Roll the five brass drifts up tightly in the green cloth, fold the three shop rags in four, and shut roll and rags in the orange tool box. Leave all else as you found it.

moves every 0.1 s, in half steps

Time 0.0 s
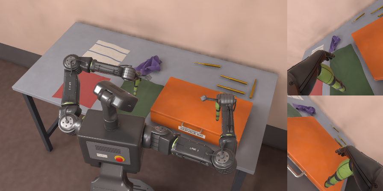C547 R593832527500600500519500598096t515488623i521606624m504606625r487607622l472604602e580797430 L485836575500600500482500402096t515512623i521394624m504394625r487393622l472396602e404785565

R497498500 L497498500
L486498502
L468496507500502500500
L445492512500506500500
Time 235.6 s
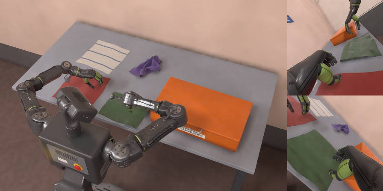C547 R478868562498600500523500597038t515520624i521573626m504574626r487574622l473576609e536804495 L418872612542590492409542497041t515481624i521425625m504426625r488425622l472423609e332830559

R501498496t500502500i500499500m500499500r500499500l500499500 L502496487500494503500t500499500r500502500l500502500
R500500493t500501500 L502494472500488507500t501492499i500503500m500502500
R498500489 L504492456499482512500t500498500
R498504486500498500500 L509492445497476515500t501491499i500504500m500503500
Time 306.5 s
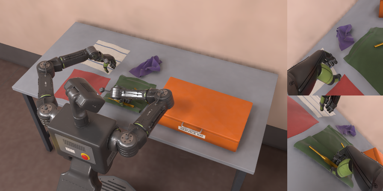C547 R463882585500600500533500594015t516529625i522560626m503558625r488556622l472555610e522814529 L438867644504600497435501424036t514479624i521428626m504427625r488426621l473425610e358813583

Rt499493499i500510499m500509500r500509499l500513500
Rt499497500i499507500r500509500
Ri499504500r500507500
Rt500502500r500504500l500504500
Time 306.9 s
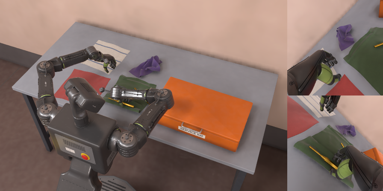C547 R463882585500600500533500594028t515525625i521568626m503567625r488566622l473567610e522814529 L438867644504600497435501424036t514479624i521428626m504427625r488426621l473425610e358813583

Ri500499500
hold
hold
R502486497t500497500i500503500m501503500r500503500l500504500
R502474497
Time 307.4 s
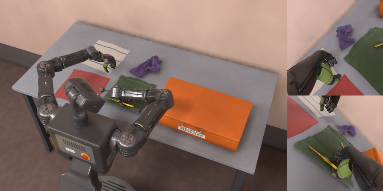C547 R463882585500600500533500594026t515526624i521567626m503567625r488568621l473569610e522813529 L438867644504600497435501424036t514479624i521428626m504427625r488426621l473425610e358813583

R503470500502504501500
R506476499500510500500m500501500
R515482503500516500500
R526488511500520500500
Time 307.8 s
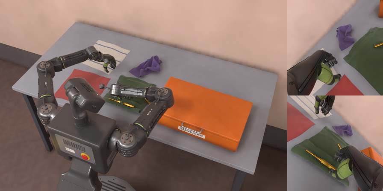C547 R465876585500600500539500592032t515523624i521570626m504570625r488571621l473573610e522811529 L438867644504600497435501424036t514479624i521428626m504427625r488426621l473425610e358813583

R539490518500522500500e502490497
R548492519500522500500
R551494521500522500500
R550496523500524500500
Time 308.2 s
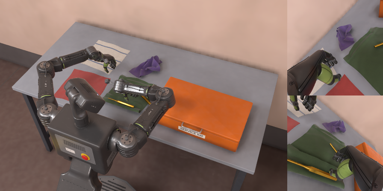C547 R474875590500600500554500584032t515523624i521570626m504570625r488571621l473573610e524810528 L438867644504600497435501424036t514479624i521428626m504427625r488426621l473425610e358814583

R548498522501524498500
R547498521501522498500
R545500522500522500500
R544502524502522501500
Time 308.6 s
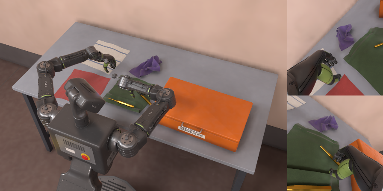C547 R484875595500600500568500573032t515523624i521570626m504570625r488571621l473573610e524811528 L438867644505600497435501424036t514479624i521428626m504427625r488426621l473425610e358813583

R541506522500522500500
R536510518500520500500
R525512510501516498500e490504508
R514514505501510498500
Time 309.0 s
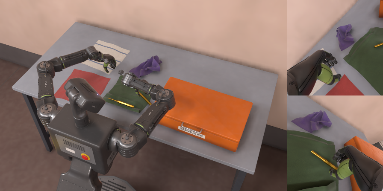C547 R492878599500600500578500563032t515523624i521570626m504570625r488571621l473573610e523813528 L438867644504600497435501424036t514479624i521428626m504427625r488426621l473425610e358814583

R506516502
R504516498
R502510497
hold
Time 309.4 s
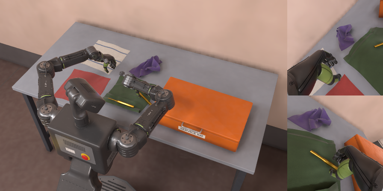C547 R493881600500600500579500561032t515523624i521570626m504570625r488571621l473573610e523815529 L438867644504600497435501424036t514479624i521428626m504427625r488426621l473425610e358814583

hold
hold
R500500497
R501504498502502501500
R502510497
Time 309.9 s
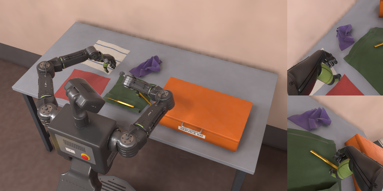C547 R493882600500600500579500561032t515523624i521570626m504570625r488571621l473573610e523815529 L438867644504600497435501424036t514479624i521428626m504427625r488426621l473425610e358814583

R503512495
R503514495
R502514497500502500500
R501512496
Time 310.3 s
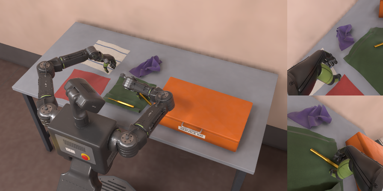C547 R493886599500600500580500560032t515523624i521570626m504570625r488571621l473573610e523817529 L438867644504600497435501424036t514479624i521428626m504427625r488426621l473425610e358814583

R501510496
R502506497
R504504498
hold
R501502498
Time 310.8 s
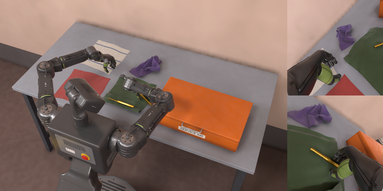C547 R493887599500600500580500560032t515523624i521570625m504570625r488571621l473573610e523818529 L438867644505600497435501424036t514479624i521428626m504427625r488426621l473425610e358814583

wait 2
Rt500505500i500495500m500496500r500495500l500496500
hold
Rt500505500i500494500m500496500r500495500l500496500
Rt500505500i500494500m500496500r500495500l500495500
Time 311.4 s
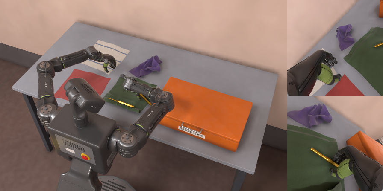C547 R493887599500600500580500560026t515525625i521566626m504567625r488566621l473569610e523818529 L438867644505600497435501424036t514479624i521428626m504427625r488426621l473425610e358814583

Rt500506500i500494500m500496500r500495500l500495500
Ri500493499m500496500r500495500l500494500
Rt500507499i500493499m500495500r500495500l500494500
Rt500508499i500494499r500495500l500494500
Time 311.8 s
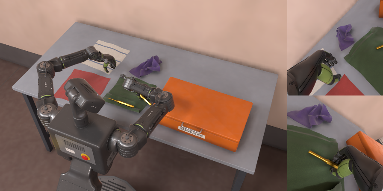C547 R493887599500600500580500560018t515527625i521558625m504562625r488560622l473562610e523818529 L438867644505600497435501424036t514479624i521428626m504427625r488426621l473425610e358814583

Rt500503499i500495500m500495500r500495500l500494500
Ri500501500m500495500r500495500l500494500
Rm500495500r500499500l500494499
Rm500495500r500501500l500494499
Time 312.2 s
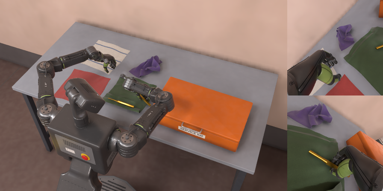C547 R493887599500600500580500560015t515527625i521557625m504556625r487555622l473555610e523818529 L438867644504600497435501424036t514479624i521428626m504427625r488426621l473425610e358814583

Rt501504500i500499500m500500499r500499500l500497500
Rt501512498i499495499m500498499r500498499l500500501
Rt502521494i499490497m500496498l500501500
Rt502526492i499488496m500494498r500497499
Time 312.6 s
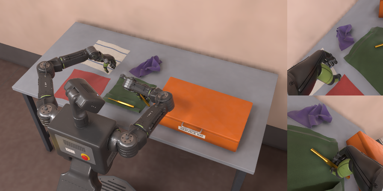C547 R493887599500600500580500560012t515529625i521556625m504555625r487554621l473553610e523818529 L438867644505600497435501424036t514479624i521428626m504427625r488426621l473425610e358814583

Rl500499500
Ri499488496m500493498l500499500
Rt502525491i499487495m501493497l500498500
Rr501498499
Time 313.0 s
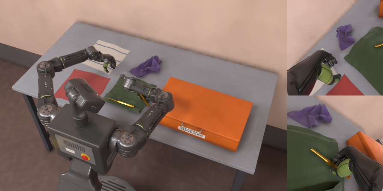C547 R493887599500600500580500560011t515530625i520556626m504555626r487554621l473552609e523818529 L438867644505600497435501424036t514479624i521428626m504427625r488426621l473425610e358814583

Rm501493497
R502502497
R502498497
R502492497
R502484497
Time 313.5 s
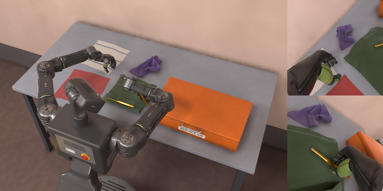C547 R493887599500600500580500560010t515530625i520556626m504555626r488554621l473551609e523818529 L438867644504600497435501424036t514479624i521428626m504427625r488426621l473425610e358814583

R501476498
R500470497
R498468496
R494476498498496503500
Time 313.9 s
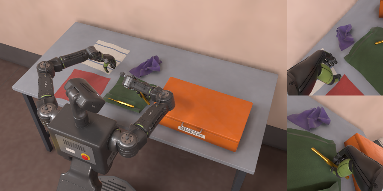C547 R493881599500600500580500560010t515530625i520556626m504555626r488553621l473551609e524816528 L438867644504600497435501424036t514479624i521428626m504427625r488426621l473425610e358813583

R487482498495492504500e496488502
R480482498494488505500e497484500
R473480496491484509500
R469482495490482510500
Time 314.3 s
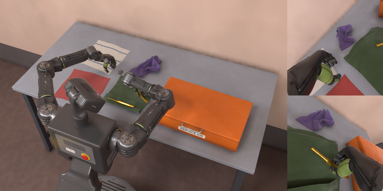C547 R489878599496600495574506567010t515530625i520556626m504555626r488553621l473551609e523813529 L438867644505600497435501424036t514479624i521428626m504427625r488426621l473425610e358813583

R469486495490480510500
R467488494490480510500
R467492494488482511500
R466494493486484510500
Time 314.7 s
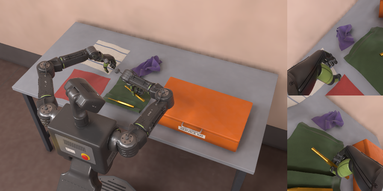C547 R481876598489598486563518576010t515530625i520556626m504555626r488553621l473551609e522813529 L438867644504600497435501424036t514479624i521428626m504427625r488426621l473425610e358813583

R466496493486484510500
R467496491485482511500
R467496491485482511500
R468496490486484510500
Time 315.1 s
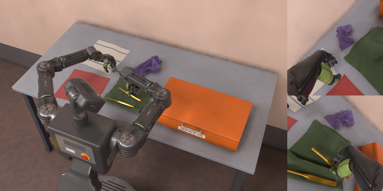C547 R474876596485595473551531580010t515530625i520556626m504555626r488553621l473551609e519814531 L438867644504600497435501424036t514479624i521428626m504427625r488426621l473425610e358813583

R468496487488484511500
R470498486489484509500
R472500485487484508500
R475502483489486505500
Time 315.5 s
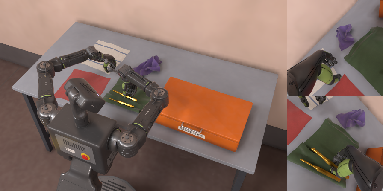C547 R467876594482591462539542582010t515531625i520556626m504555626r488553621l473551609e516816533 L438867644504600497435501424036t514479624i521428626m504427625r488426621l473425610e358813583

R480506483492488504500
R486506485495492504500
R491502489496496502500e495498504
hold
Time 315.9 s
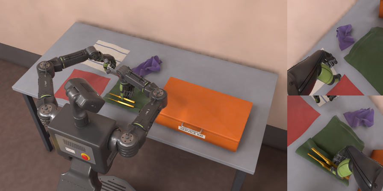C547 R463877591483588457533547582010t515531624i520556626m504555626r488553621l473551609e515817534 L438867644504600497435501424036t514479624i521428626m504427625r488426621l473425610e358813583

R500498497
hold
hold
hold
R501496498500498500500
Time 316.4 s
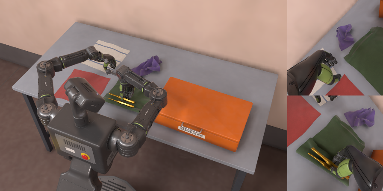C547 R463878591483588457533547582010t515531624i520556626m504555626r488553621l473551609e515817534 L438867644504600497435501424036t514479624i521428626m504427625r488426621l473425610e358813583

hold
R501498498500498500500
R501500498500496500500
R502504501500492500500
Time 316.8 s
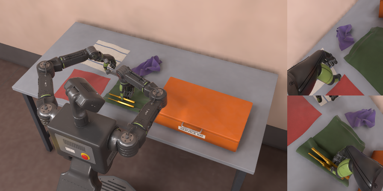C547 R463878591484588456531547583010t515531624i520556626m504555626r488553621l473551609e514817534 L438867644504600497435501424036t514479624i521428626m504427625r488426621l473425610e358813583

R502506501500490500500
R501506498500492500500
R501504498
hold
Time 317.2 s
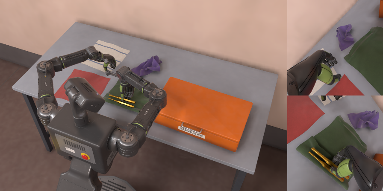C547 R463880591486588455526547584010t515531624i520556626m504555626r488553621l473551609e514818534 L438867644504600497435501424036t514479624i521428626m504427625r488426621l473425610e358813583

R501500498
hold
hold
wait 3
R502496497
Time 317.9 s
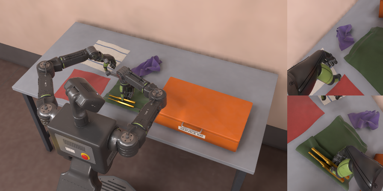C547 R463880591486588455526547584010t515531624i520556626m504555626r488553621l473551609e514818534 L438867644504600497435501424036t514479624i521428626m504427625r488426621l473425610e358813583

hold
hold
hold
Rt501513497i500493498m500496498r500499500
Rt499500500i500499500m500499500r500499500
